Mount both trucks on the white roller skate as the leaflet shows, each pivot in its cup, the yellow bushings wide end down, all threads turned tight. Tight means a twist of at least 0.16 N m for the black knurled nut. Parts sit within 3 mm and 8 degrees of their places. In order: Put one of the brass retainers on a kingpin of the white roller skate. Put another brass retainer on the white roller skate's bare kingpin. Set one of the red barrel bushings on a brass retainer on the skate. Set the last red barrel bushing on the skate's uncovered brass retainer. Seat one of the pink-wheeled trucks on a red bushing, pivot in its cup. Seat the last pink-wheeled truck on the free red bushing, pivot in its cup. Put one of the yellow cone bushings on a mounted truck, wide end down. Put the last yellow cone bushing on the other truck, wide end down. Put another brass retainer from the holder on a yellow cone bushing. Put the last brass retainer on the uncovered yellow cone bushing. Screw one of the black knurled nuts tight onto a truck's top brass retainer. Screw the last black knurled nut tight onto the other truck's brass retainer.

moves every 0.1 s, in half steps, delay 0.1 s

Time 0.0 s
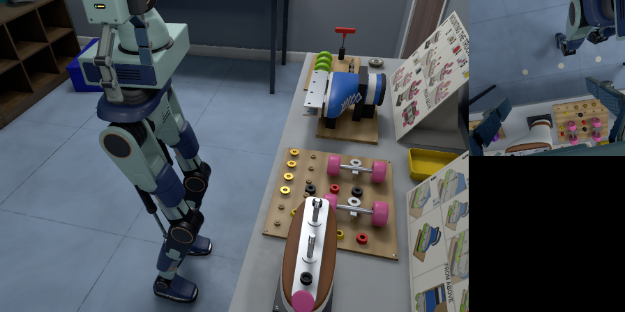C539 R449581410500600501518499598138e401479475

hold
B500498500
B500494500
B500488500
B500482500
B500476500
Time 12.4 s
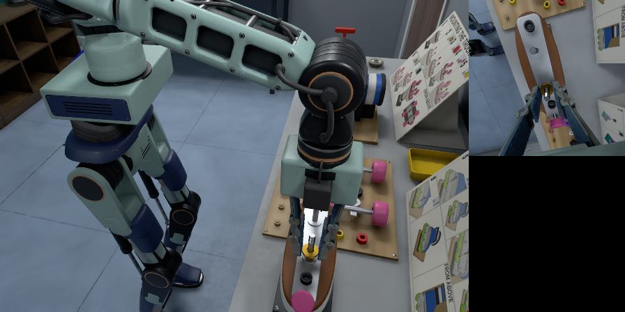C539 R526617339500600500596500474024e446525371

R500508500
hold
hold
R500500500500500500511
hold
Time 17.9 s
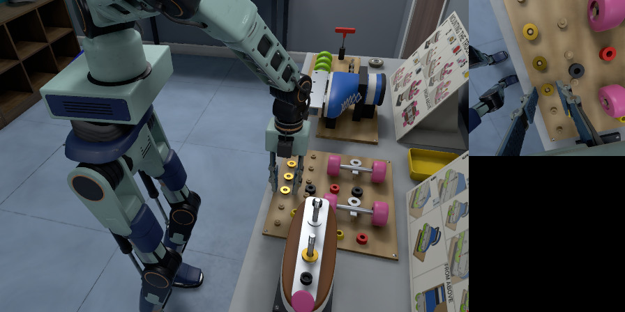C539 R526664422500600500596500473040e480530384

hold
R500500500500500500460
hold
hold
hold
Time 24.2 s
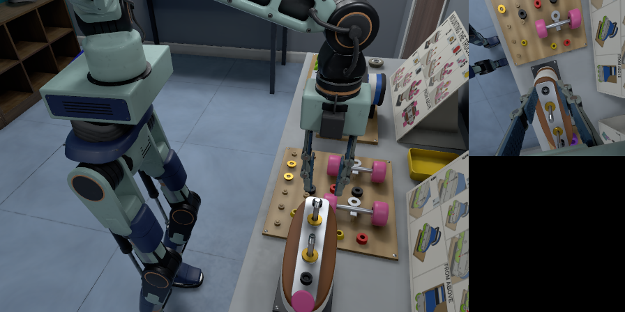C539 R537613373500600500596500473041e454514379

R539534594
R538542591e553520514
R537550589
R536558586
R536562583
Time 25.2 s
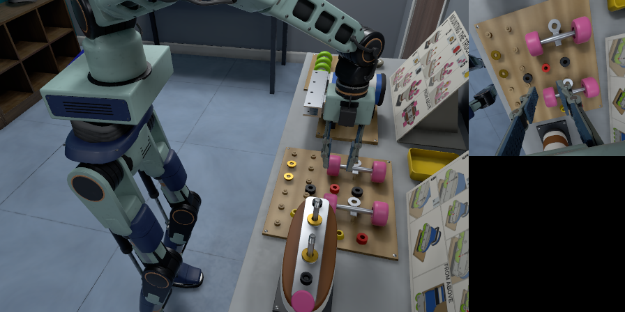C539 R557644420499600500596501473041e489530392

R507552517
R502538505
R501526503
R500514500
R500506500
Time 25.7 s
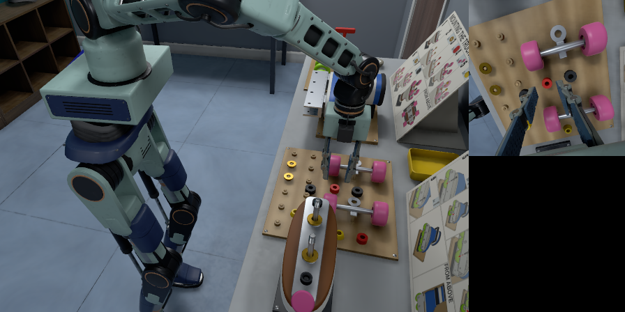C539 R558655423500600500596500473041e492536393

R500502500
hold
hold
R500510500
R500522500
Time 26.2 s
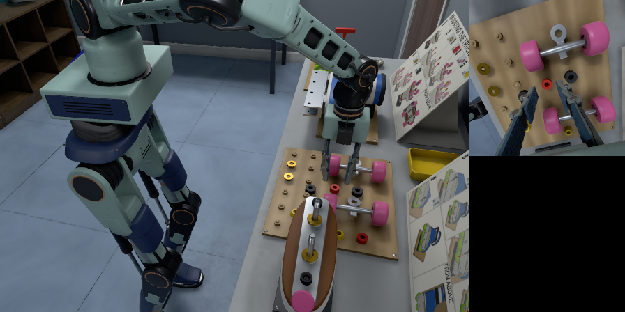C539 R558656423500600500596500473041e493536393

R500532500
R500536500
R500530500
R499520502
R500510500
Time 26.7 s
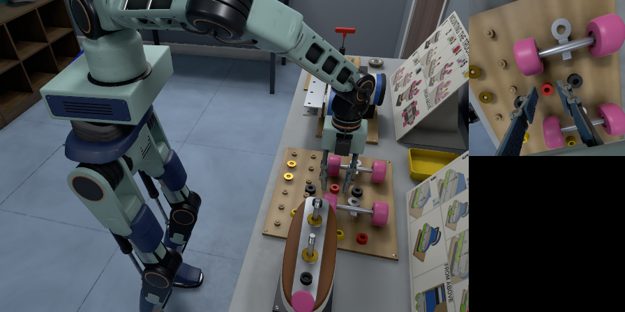C539 R558665423500600500596500473041e495542393

hold
hold
R500500500500500500460
hold
hold
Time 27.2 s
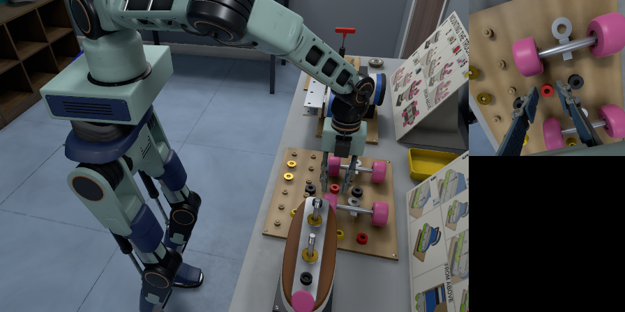C539 R558665423500600500596500473027e495542393

hold
hold
hold
hold
hold
R500490500
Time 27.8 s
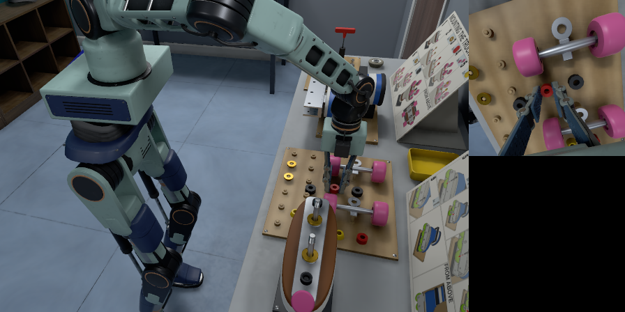C539 R558665423500600500596500473023e495542393

R499478497
R494460488
R490448475
R484434459
R478422445
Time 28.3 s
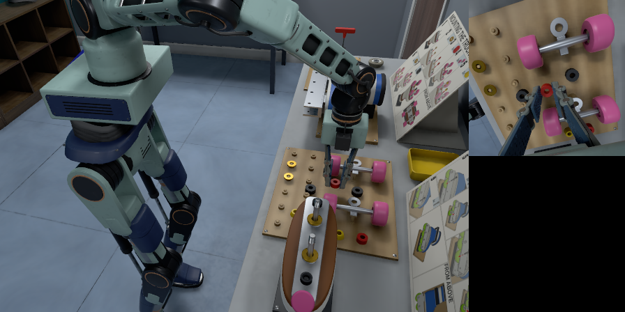C539 R557657420501600500596499473023e491537391

R476420435
R473420432
R473422432
R472420429
R471422426
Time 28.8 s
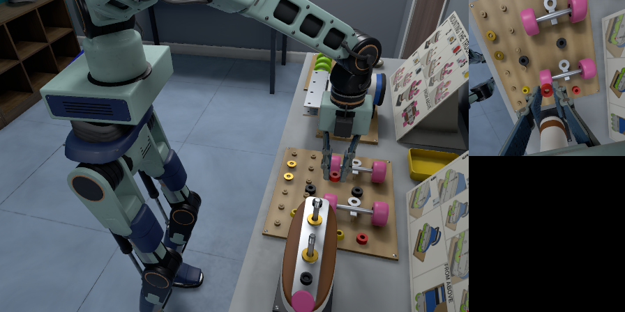C539 R550633401501600500596499473023e472521383

R472424424
R472428424
R470430424
R469432421
R468436418
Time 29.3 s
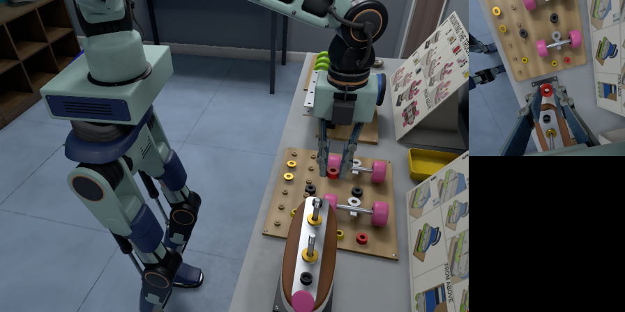C539 R542615382500600500596500473023e460514381

R466442413
R465448410
R462458407
R463472405
R465490410
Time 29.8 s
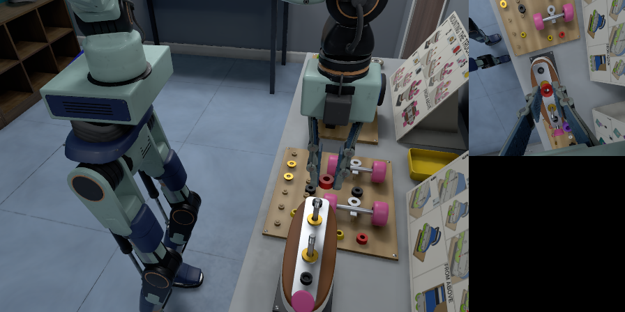C539 R533599358500600501596500473023e449512379

R470506424
R478520445
R486528464
R495524482
R498518495
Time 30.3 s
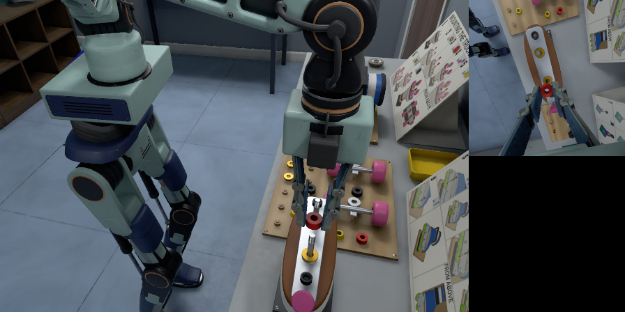C539 R525602339500600501596500473023e446518374

R500512500
R502506501
R502502501
hold
hold
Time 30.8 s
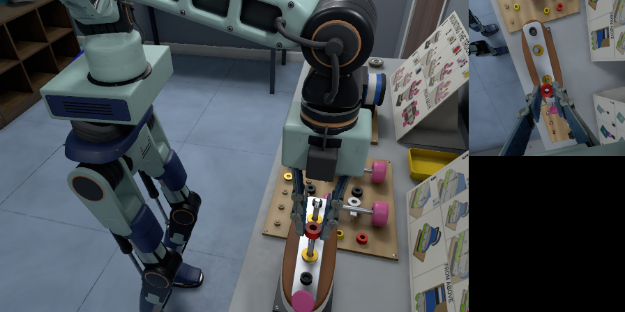C539 R525604339500600500596500473023e446518374

R500504500
R502508501
R502514501
R501518503
R499530502
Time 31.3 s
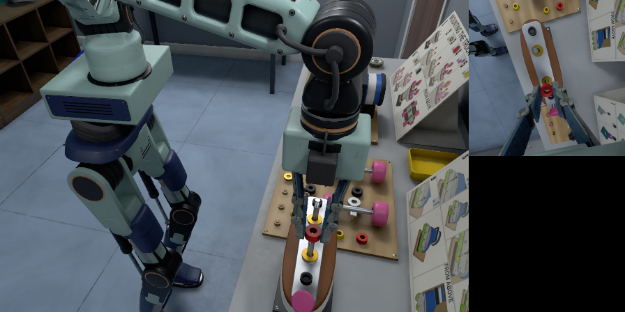C539 R526606339500600500596500473023e447519374

R500542500
R502542501
R500534500
R500522500
R500514500
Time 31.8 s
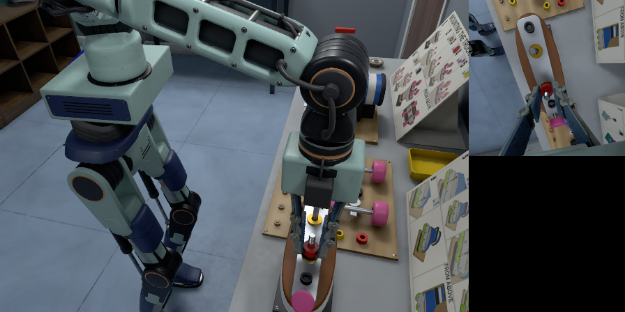C539 R526616340500600500596500473023e447524372

R500508500
R500504500
hold
hold
R500502500500500500513
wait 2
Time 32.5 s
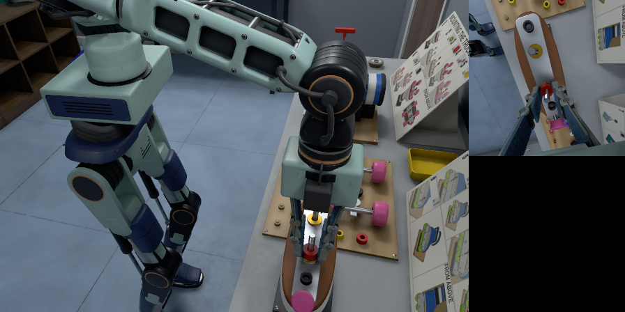C539 R526617340500600500596500473028e447524371

hold
R500494500
R500484500
R500468500
R498448499
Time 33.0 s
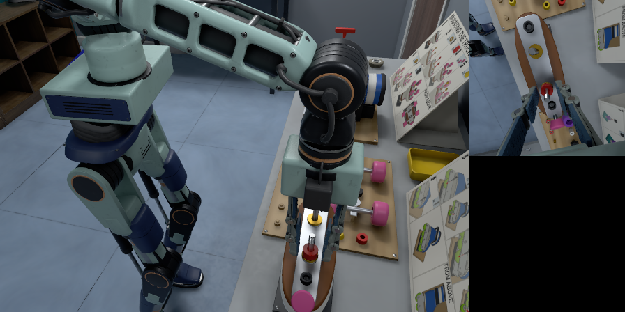C539 R526615340500600500596500473036e447522372

R502438501500500500504
R507438508
R522450524
R537464540
R551482555
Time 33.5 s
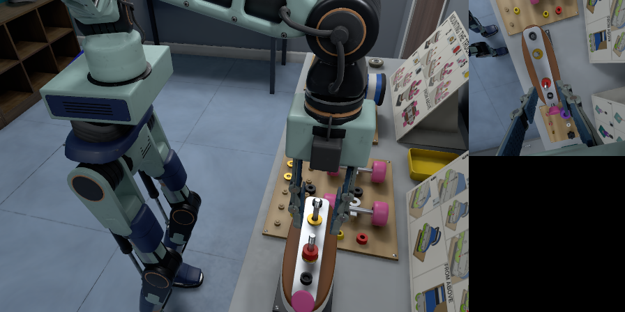C539 R529600343500600500596500473040e449516376

R566496571
R571512578
R572526576
R566538571
R563550568
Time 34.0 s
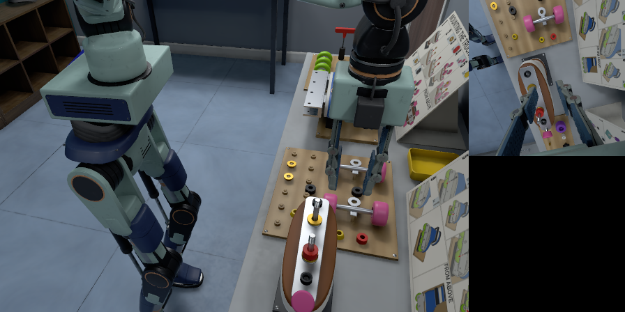C539 R545601360500600500596500473040e461517380

R557562562
R549574555
R543584545
R536592537
R527598531
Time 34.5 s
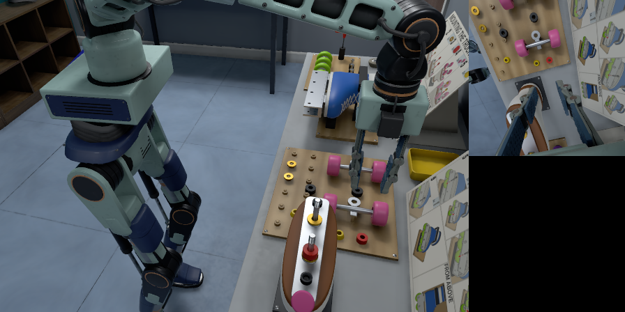C539 R560619376499600500596501473040e476526383

R520600523
R515596516
R509586509
R505570504
R503554504
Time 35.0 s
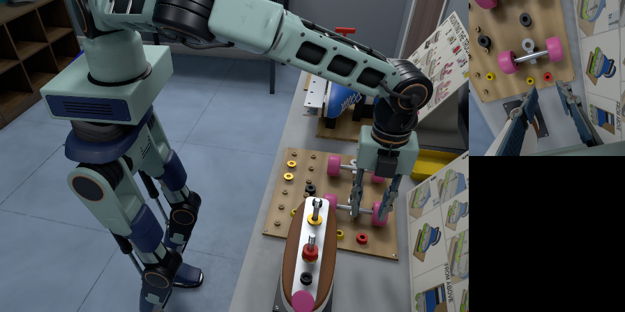C539 R565648382499600500596501473040e485543384

R500538500
R500526500
R500518500
R500508500
R500502500
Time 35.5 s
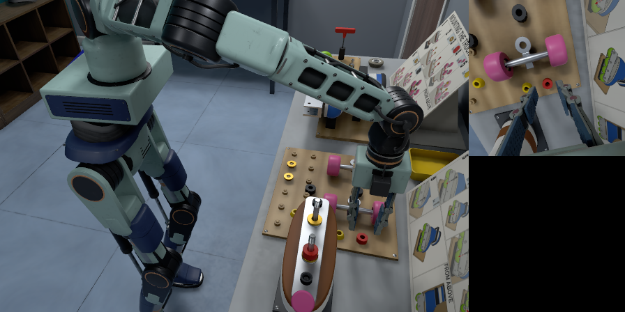C539 R565656383500600500596500473040e487547384

hold
hold
R500510500
R502522501
R502532501
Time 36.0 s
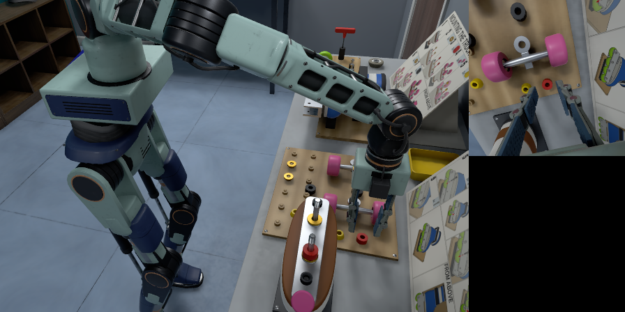C539 R565659383500600500596500473040e487549384

R502536501
R501530498
R498518499
R500510500
R500504500
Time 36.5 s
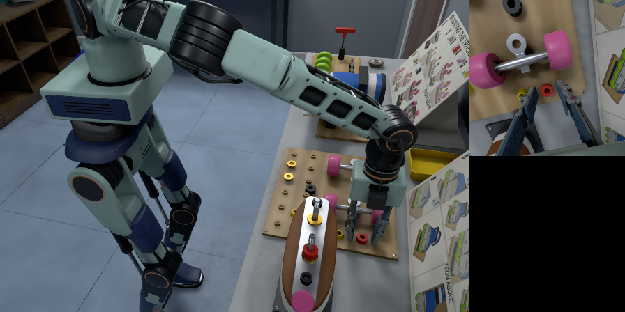C539 R565665383500600500596500473040e488553385

hold
R500500500500498500460
hold
R500500500500500500500
hold
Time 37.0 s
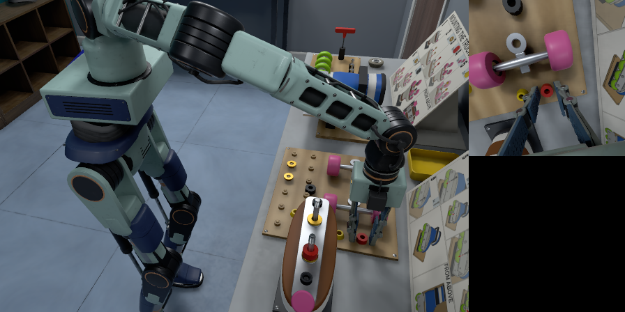C539 R566665383500600500596500474024e488553385

hold
hold
hold
hold
R500490500
R500476500
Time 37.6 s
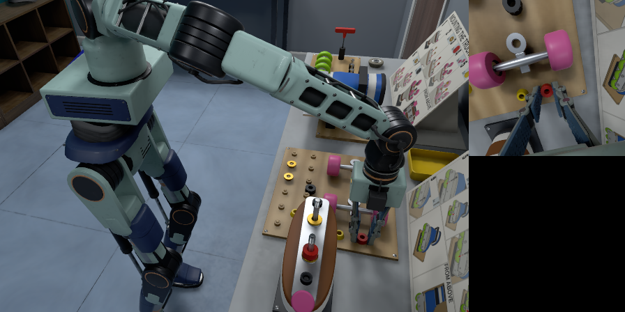C539 R566665383500600500596500474023e488553385

R498452499
R493432497
R485414489
R479402483
R472396480
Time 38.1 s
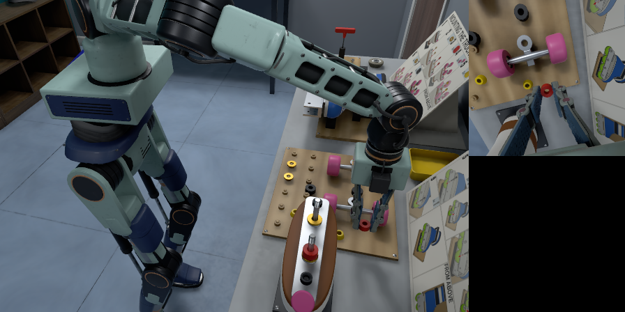C539 R563648381501600499596499474023e482539382

R466398477
R460402472
R457406469
R451406463
R447412462
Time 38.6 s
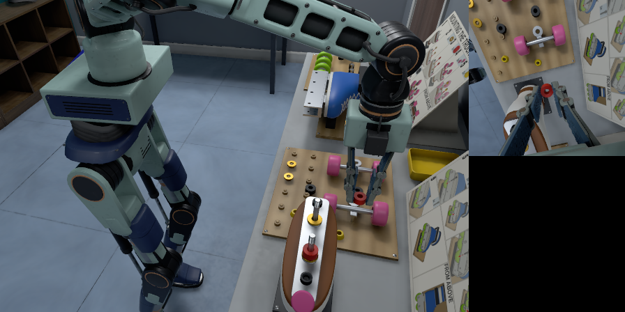C539 R553620374501600500596499474023e467522380

R441420456
R436432454e435466491
R437448455
R446468461
R457488469
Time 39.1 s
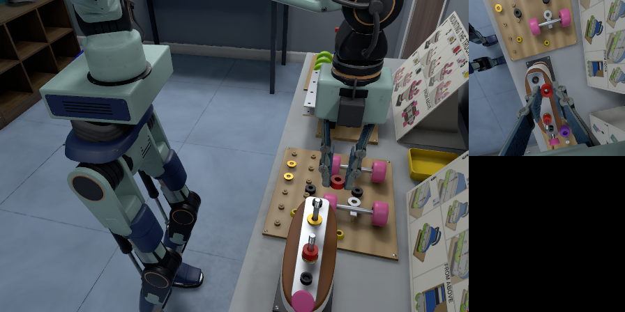C539 R538602363501600500596499474023e453513379

R468502478
R484512488
R495516496
R500512500
R500506500
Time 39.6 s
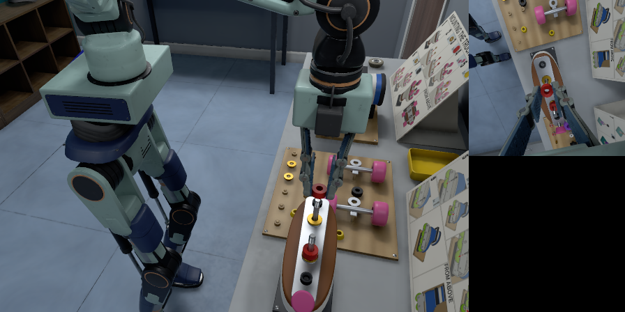C539 R531603358500600500596500474023e448513377

hold
hold
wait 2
R500504500
R500508500
R500514500
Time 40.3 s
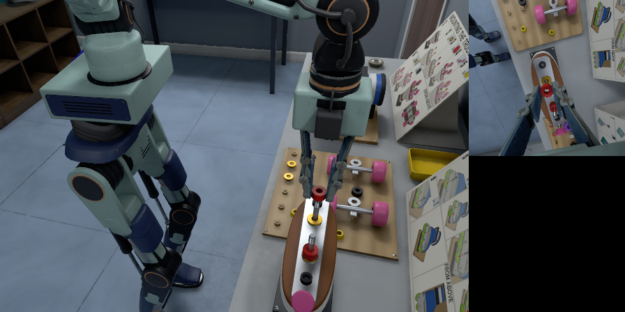C539 R531604358500600500596500474023e448513377

R500518500
R500528500
R500538500
R502542501
R500538500
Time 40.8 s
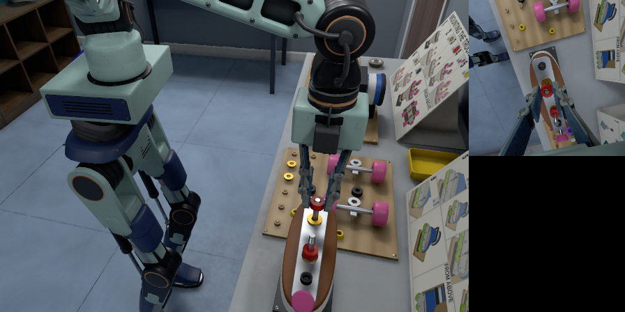C539 R531611358500600500596500474023e449516376

R500526500
R500516500
R500510500
hold
hold
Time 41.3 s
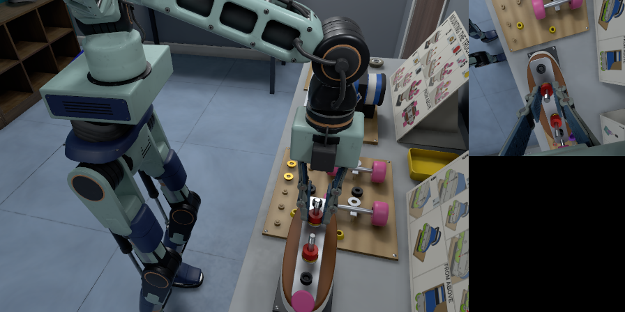C539 R531617358500600500596500474023e449519374

R500502500500500500513
hold
hold
hold
R500496500
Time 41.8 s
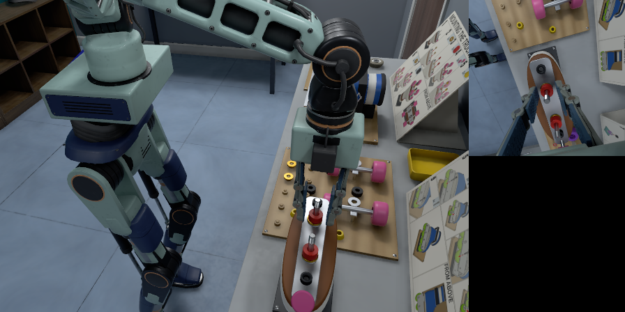C539 R531618358500600500596500474036e450519374

R500490500
R500478500
R500458500
R503440504500500500492
R506436510
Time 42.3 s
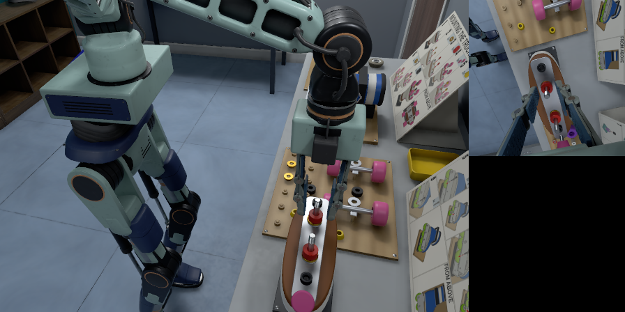C539 R531611358500600500596500474036e448515376

R509444518
R517464530
R524488542
R532516553
R537540562
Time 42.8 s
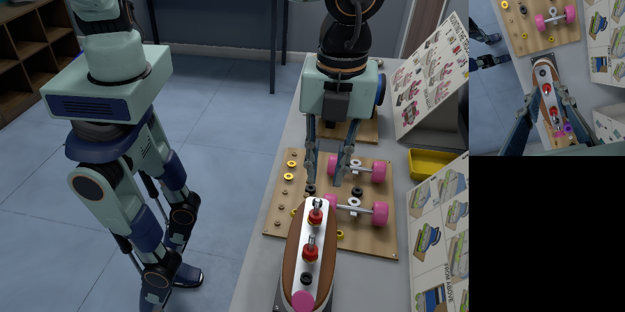C539 R535601366500600500596500474028e452511380

R539558567
R541566568
R541570568
R539570567
R539570567
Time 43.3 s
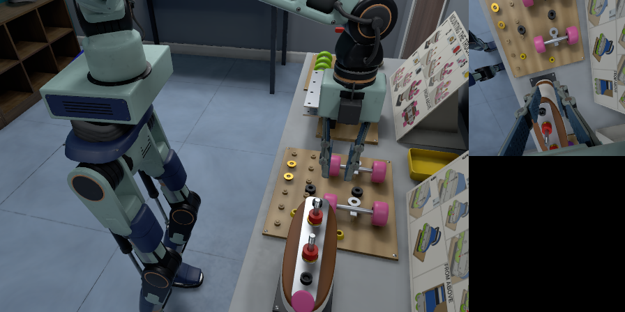C539 R545616382499600500596500474028e463516381

R542566571
R543562572501502498500
R543560576
R544554579
R545550577
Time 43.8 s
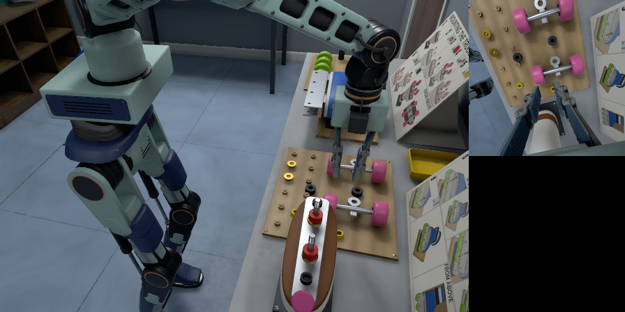C539 R557634402500600500596500473028e480525386

R546546580
R546542580
R542534571
R535530561
R527526546
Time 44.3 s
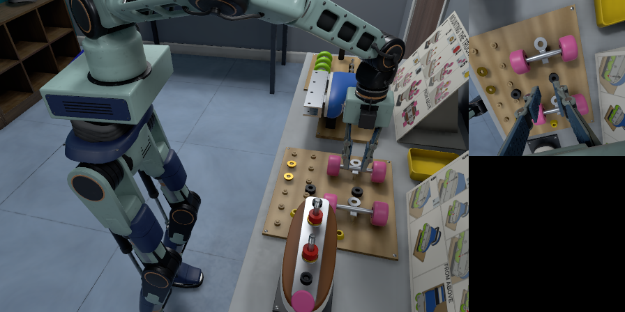C539 R569646423500600500596500473028e496535397

R518522531
R509520518
R504516506
R500510500
hold
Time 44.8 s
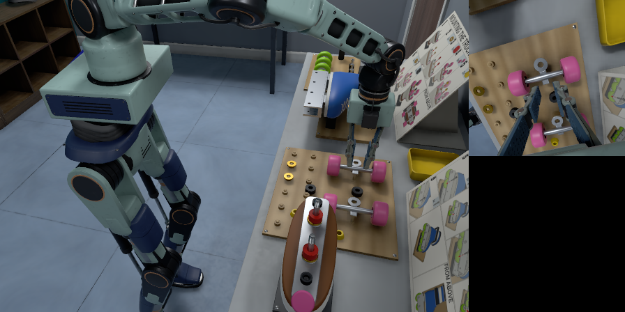C539 R573652431500600500596500473028e502541403

hold
hold
hold
R500510500
R500522500
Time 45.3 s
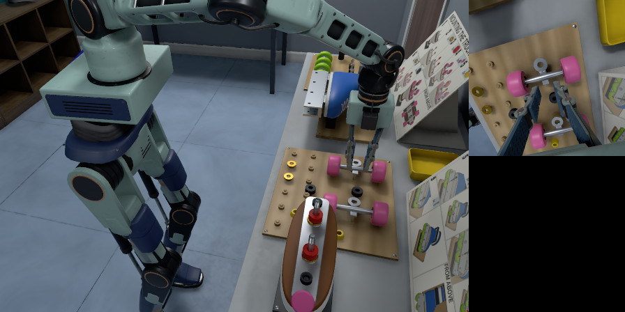C539 R573653431500600500596500473028e502541403

R498534499
R498536499
R498530499
R500520500
R500510500
